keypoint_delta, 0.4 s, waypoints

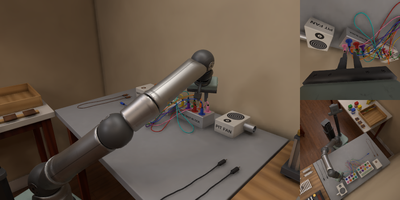R 209 322 816, 17 81 56, -96 0 29, 19. Base. Camera 469, -1 37 93, 100 3 0

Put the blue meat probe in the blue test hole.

R510538559502499499502499500 B500500500
